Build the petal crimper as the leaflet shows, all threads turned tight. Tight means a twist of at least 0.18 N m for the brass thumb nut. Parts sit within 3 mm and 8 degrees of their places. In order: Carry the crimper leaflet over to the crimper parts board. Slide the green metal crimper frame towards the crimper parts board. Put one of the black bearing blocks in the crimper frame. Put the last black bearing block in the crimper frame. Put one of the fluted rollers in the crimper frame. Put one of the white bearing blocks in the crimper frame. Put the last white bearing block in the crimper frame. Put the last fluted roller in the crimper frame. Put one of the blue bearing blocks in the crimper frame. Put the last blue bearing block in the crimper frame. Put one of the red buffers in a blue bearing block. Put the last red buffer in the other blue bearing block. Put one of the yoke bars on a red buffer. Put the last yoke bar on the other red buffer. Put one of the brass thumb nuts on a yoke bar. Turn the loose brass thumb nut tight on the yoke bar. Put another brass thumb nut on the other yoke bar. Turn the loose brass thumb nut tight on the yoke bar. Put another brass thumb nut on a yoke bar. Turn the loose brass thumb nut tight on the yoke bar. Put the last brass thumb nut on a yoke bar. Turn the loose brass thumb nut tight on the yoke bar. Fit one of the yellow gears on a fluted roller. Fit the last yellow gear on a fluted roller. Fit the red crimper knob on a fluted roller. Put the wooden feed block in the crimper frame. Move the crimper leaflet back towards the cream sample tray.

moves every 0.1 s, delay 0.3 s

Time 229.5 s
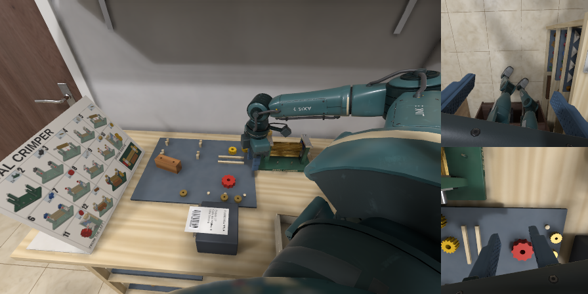C541 R526625365501600501524500403042e587542331 L383575234500600500531500595110e384534161 E458541

R486521475500483500500
R493518486
R497511495500499500500
hold
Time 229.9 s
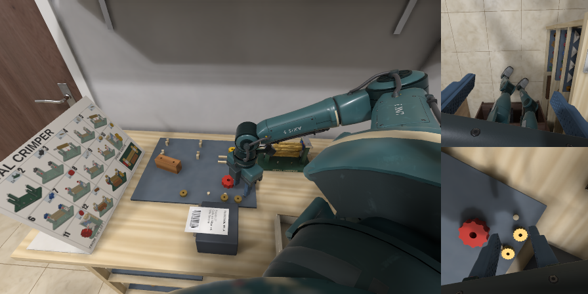C541 R516635347500600500562500421042e582543335 L383575234500600500531500595110e384534161 E458541

hold
hold
R499506500499500501500
R498511499
R498513499
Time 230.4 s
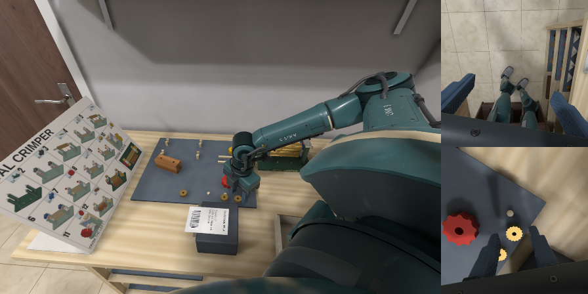C541 R515639345500600500564500423042e579545337 L383575234500600500531500595110e384534161 E458541

R499511500500501500500
R500506500
hold
R500500500
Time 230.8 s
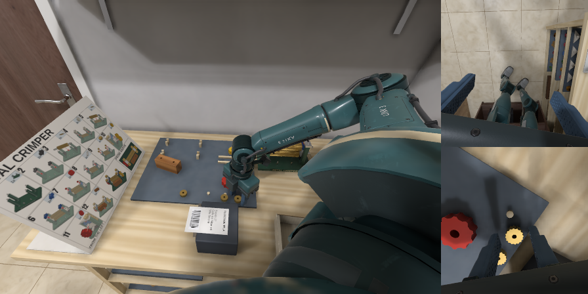C541 R514642345499600499564500423042e577546338 L383575234500600500531500595110e384534161 E458541

R500500500500500500460
R500500500500500500460
R500500500500500500460
hold
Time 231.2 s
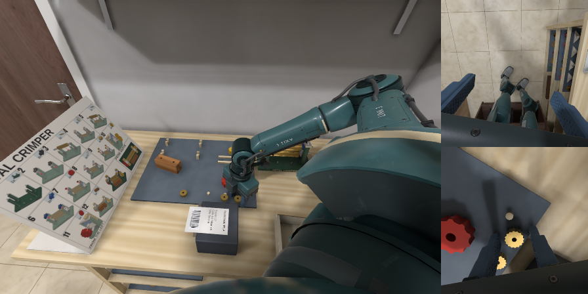C541 R514644345499600499563500422042e577547338 L383575234500600500531500595110e384534161 E458541

hold
hold
hold
hold
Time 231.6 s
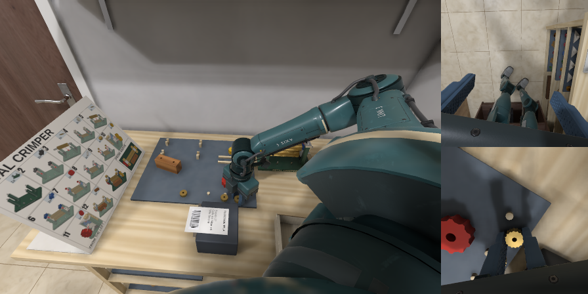C541 R514644345499600499563500422023e577547338 L383575234500600500531500595110e384534161 E458541

R501487501
R503476503500498500500
R509476508500487500500
R516483513500476500500
R520488516500470500500
R521490518500468500500
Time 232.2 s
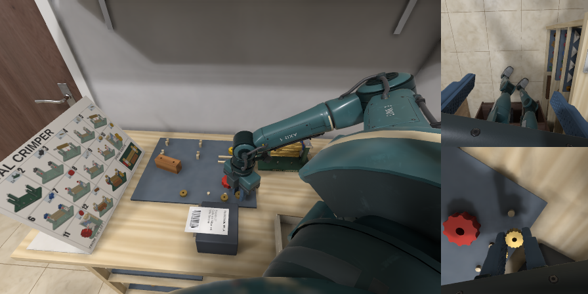C541 R515637346499600499566500425023e579545337 L383575234500600500531500595110e384534161 E458541

R522490519500467500500
R522490519500467500500
R522490519500467500500
R522490519500467500500
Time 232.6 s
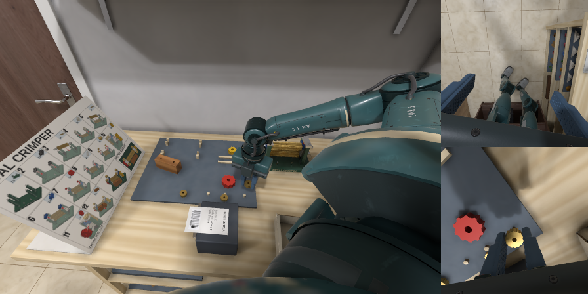C541 R524632353499600499592500461023e587543332 L383575234500600500531500595110e384534161 E458541

R522490518501467500500
R522491518501467500500
R522490519500467500500
R522490519500467500500
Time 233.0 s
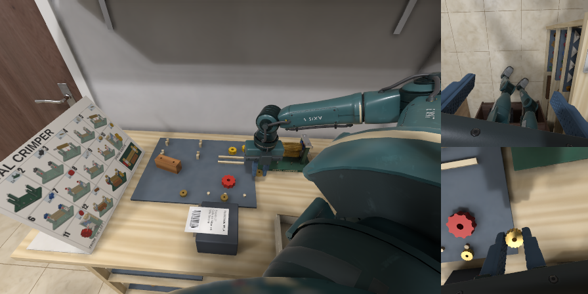C541 R533628361500600499600501508023e592542327 L383575234500600500531500595110e384534161 E458541

R522490519500467500500
R522491518500467500500
R522491518500467500500e503502496
R522490519501467500500e502502496
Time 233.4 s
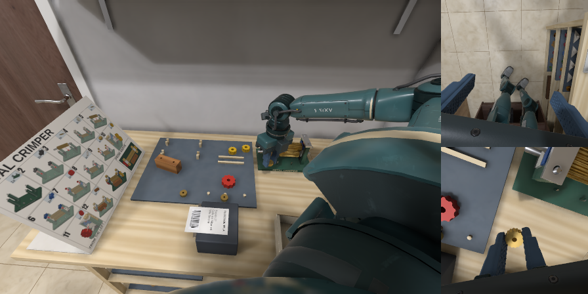C541 R542624369500600499587501549023e595541324 L383575234500600500531500595110e384534161 E458541

R522490519501467500500e501501498
R522490519500467500500e499500499
R522491518500467500500e498500501
R522490518500467500500e498499501
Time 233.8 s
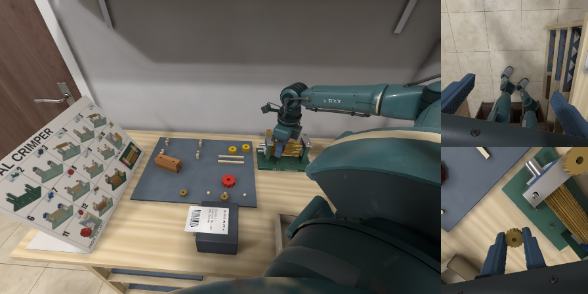C541 R552619378500600499549501587023e597541322 L383574234500600500531500595110e384534161 E458541

R522490518500467499500e497499503
R521490519501467500500e496500504
R521491519501467500500
R522490519500467500500
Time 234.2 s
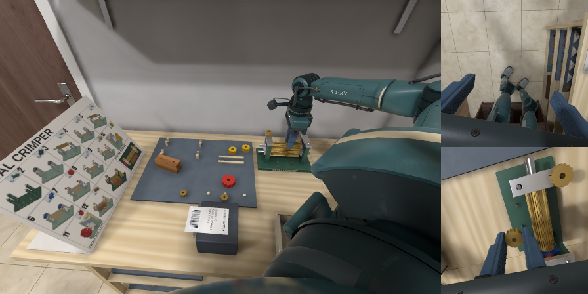C541 R562615386501600499502501600023e597541322 L383575234500600500531500595110e384534161 E458541

R522490519500467499500
R521491518500467500500
R520492517501467500500
R518494515501469500500
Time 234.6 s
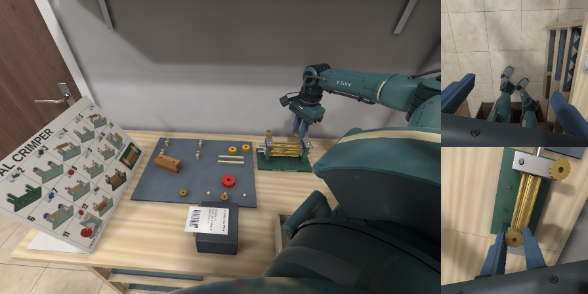C541 R571611394501600499455501589023e595541324 L383575234500600500531500595110e384534161 E458541

R514500512500478499500
R510505509500488499500
R505505505500495500500
R502502501500498500500
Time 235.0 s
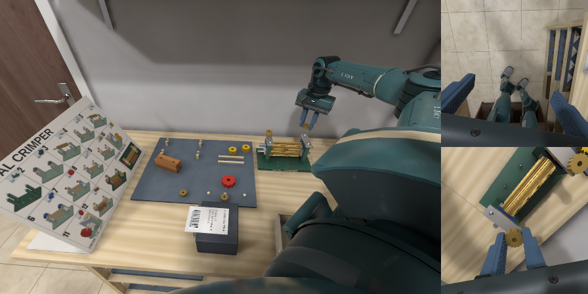C541 R580608401501600500420501561023e591541328 L383575234500600500531500595110e384534161 E458541

hold
hold
R500501500500493500500
R500503499500485501500
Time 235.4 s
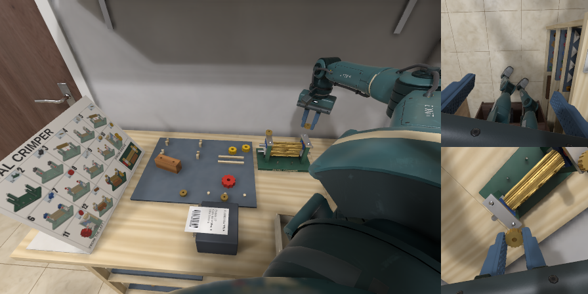C541 R582609403502600499416502554023e589541330 L383575234500600500531500595110e384534161 E458541

R500504499500481501500
R500503499500481500500
R500503499500482500500
R500504499500483501500
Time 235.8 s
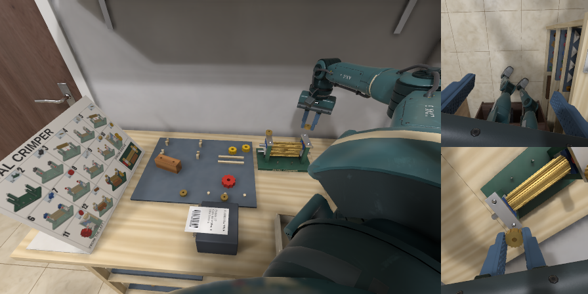C541 R582610403501600499411501545023e589541330 L383575234500600500531500595110e384534161 E458541

R500509499500488501500
R500513500500494500500
R500513500
R500509500
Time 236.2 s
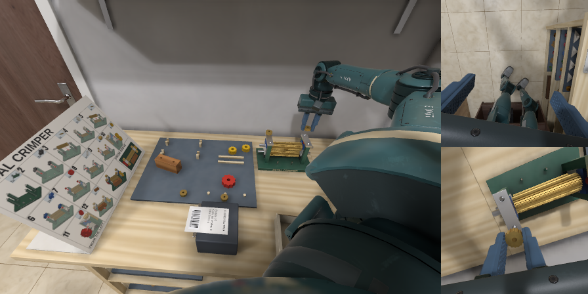C541 R582612402500600499402500519023e589541329 L383575234500600500531500595110e384534161 E458541

hold
R500501500
hold
hold
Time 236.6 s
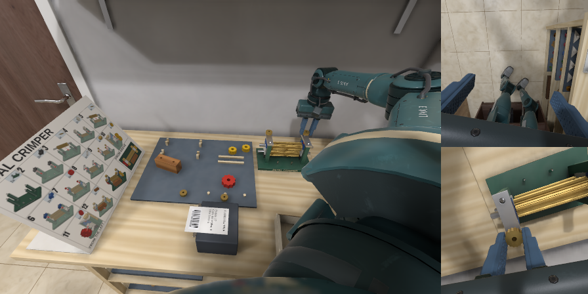C541 R582617402500600499401500514023e588542330 L383575234500600500531500595110e384534161 E458541

R500500500500525500500
R500500500500549500500
R500500500500558500500
R500500500500559500500
R499500500499560500500
